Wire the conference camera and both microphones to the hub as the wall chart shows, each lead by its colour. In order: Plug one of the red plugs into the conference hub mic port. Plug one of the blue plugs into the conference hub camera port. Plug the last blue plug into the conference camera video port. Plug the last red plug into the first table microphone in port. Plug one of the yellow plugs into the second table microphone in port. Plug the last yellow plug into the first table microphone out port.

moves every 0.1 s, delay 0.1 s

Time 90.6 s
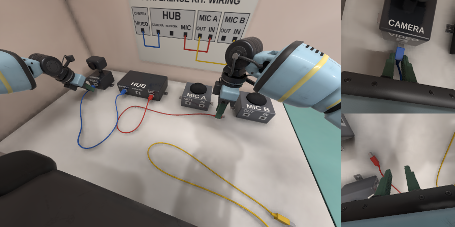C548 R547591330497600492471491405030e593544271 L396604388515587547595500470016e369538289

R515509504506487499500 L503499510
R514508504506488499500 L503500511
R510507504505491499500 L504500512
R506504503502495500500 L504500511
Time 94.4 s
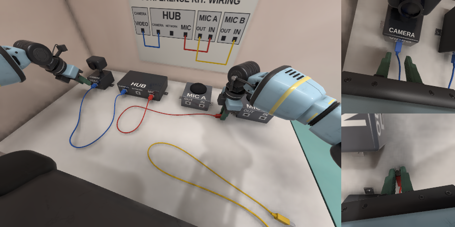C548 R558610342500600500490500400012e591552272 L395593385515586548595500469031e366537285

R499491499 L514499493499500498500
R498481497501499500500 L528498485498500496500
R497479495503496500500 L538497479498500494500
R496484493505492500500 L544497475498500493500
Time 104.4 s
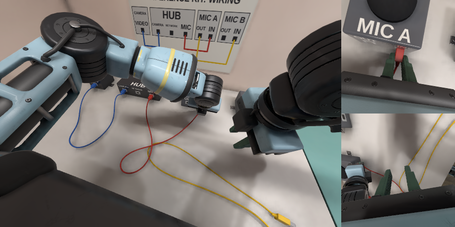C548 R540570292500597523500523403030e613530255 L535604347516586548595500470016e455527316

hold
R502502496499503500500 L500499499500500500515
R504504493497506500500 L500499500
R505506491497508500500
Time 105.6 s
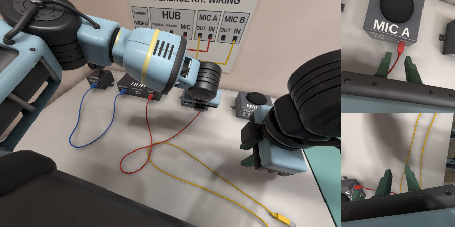C548 R546577282503599510470511405030e617534251 L528590340524585546595490470031e438518316

R505508490497509501500 L466486491495501484500
R506507490497509501500 L467486491494500484500
R506507490496509501500 L467486490494500484500
R506508490496509502500 L467485490494501484500e437510482
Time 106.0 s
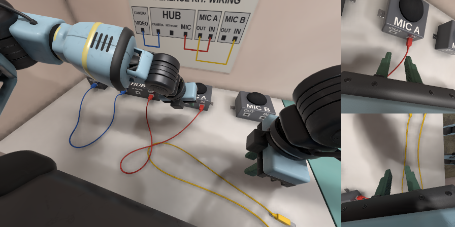C548 R549581278503600506457506410030e620536248 L513584336544581539589465471031e410521314

R506508490497509502500 L467485491495501484500e439511477
R505506491497508501500 L471487492495500486500
R504505493497506501500 L476489493496500488500
R502503496499504501500 L487494496498501493500
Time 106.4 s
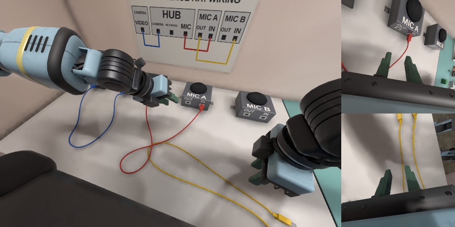C548 R551583274501600500446501416030e622538245 L500577332562571533579444474031e388526304

L496499499
R500500500500500500500
hold
hold
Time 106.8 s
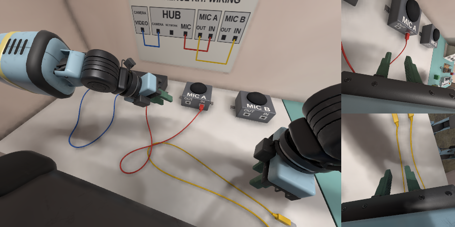C548 R551584273500600500444500417030e623538244 L497576332565569532576441474031e386527303

hold
hold
R500500499
hold
hold
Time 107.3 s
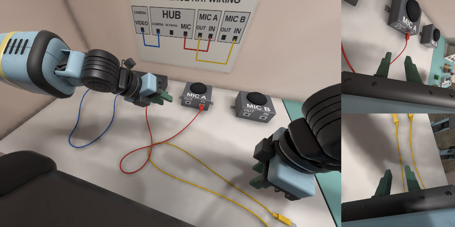C548 R551584273500600500444500417030e623538244 L497576332565569532576441474031e386527303

hold
B500499500
B499496500
B497492500
B496488500
B495483500
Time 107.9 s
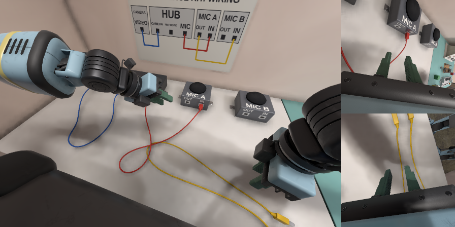C548 R551584273500600500444500417030e624538244 L497576332565569532576441474031e387527302

B494479501
B493476501
B492473501
B491470500
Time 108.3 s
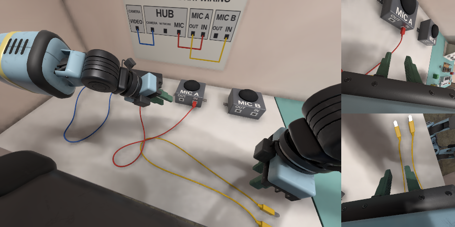C548 R551584273500600500444500417030e624538243 L497576332565569532576441474031e387527302

B490467500
B489465501
B489464501
B489463501
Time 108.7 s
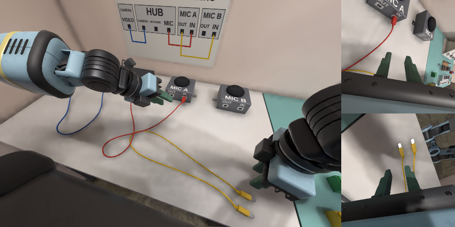C548 R551584273500600500444500417030e624538243 L497576332565569532576441474031e388527302

B489463501
R500500500 B489463501
B489463500
B489464500
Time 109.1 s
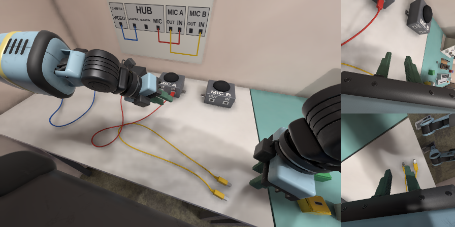C548 R551584273500600500444500417030e624538243 L497576332565569532576441474031e388527302

B490466501
B491468501
B492471501
B492474500
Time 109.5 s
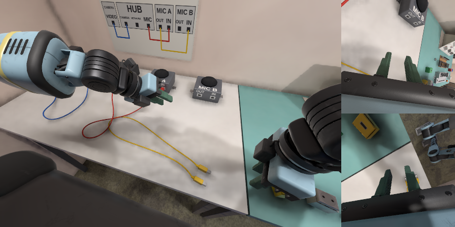C548 R551584273500600500444500417030e624538244 L497576332565569532576441474031e387527302

B493478500
B494481500
B496485501
B497490501
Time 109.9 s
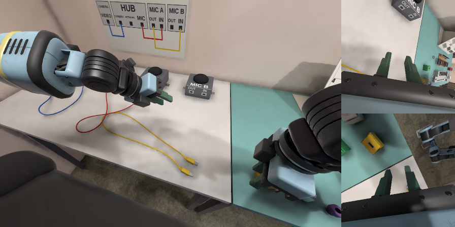C548 R551584273500600500444500417030e623538244 L497576332565569532576441474031e386527303

B498494500
hold
hold
hold
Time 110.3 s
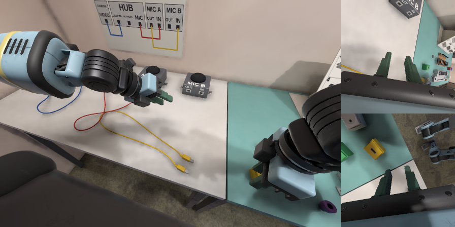C548 R551584273500600500444500417030e623538245 L497576332565569532576441474031e386527303

hold
hold
R488503504500499500500 L505500507500500499505
R475507508 L510501515499500497500
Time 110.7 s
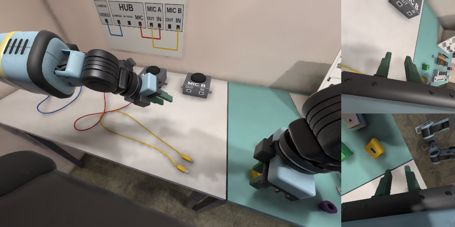C548 R551584273500600500444500417030e621538247 L497576332565569532576441474031e387527304

R467511512500498500500 L512502521498500496500
R463512514500498500500 L514501523498500496500
R460512513500498500500 L516501523499500496500
R460511513500498500500e465503529 L515500524499500496500e515500508
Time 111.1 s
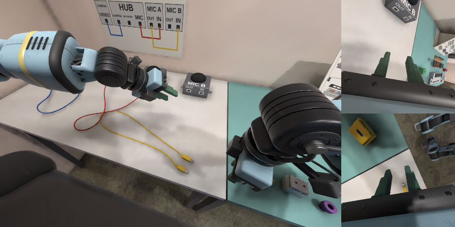C548 R536589278500600500447500415030e608541261 L504576341568566530573436476036e392529308

R460511513501498500500e464502526 L515501524499500496500e516500508
R461511513501498500500e464504523 L515500523499500496500e516502508
R465511512500498501500e468506518 L513501520498500496500e515504507
R472509510500498501500 L511500517499500496500
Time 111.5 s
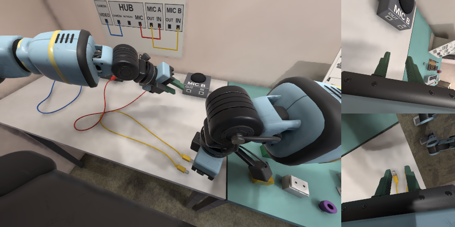C548 R518594284501600500449500414030e593543271 L510577351572563529569431477036e399529311

R484504505 L506500510
R495501501 L502500503
hold
hold
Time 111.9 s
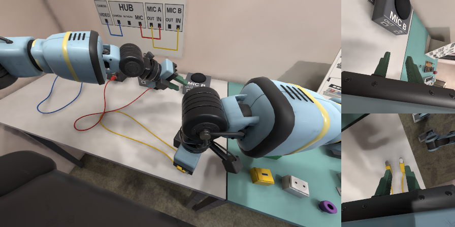C548 R512595286500600500450500413030e589543273 L513577355574561528567429478036e401530312

R499511497500501500500
R498522493500502500500
R499526493
R499524495
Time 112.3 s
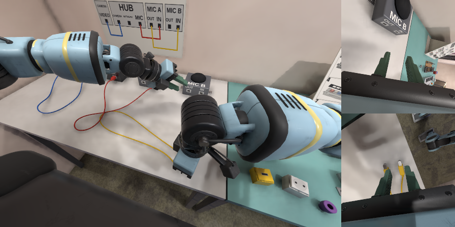C548 R512602284500600500449500414030e589548273 L513577355574561528567429478036e401530312

R500520498
R500515499
R500508500
hold
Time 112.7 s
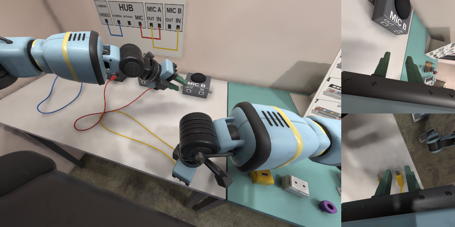C548 R512609283500600500449500414030e589552273 L513577355574561528567429478036e401530312

R500501500500501500470
hold
R500501500500500500500
R499501499
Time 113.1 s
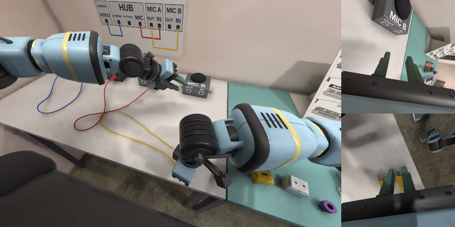C548 R512609284500600500448500415012e588552273 L513577355574561528567429478036e401530312

R499499499
R499487499
R500474500
R500467500
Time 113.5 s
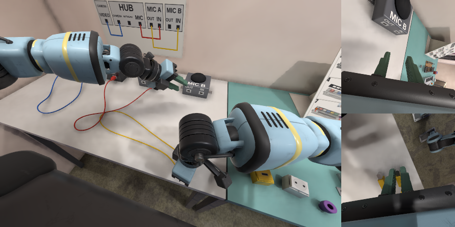C548 R512606283500600500448500414012e589549273 L513577355574561528567429478036e401530312

R500469500500496500500
R500481500500478500500
R500494500500458500500
R500500501500449500500e501497500
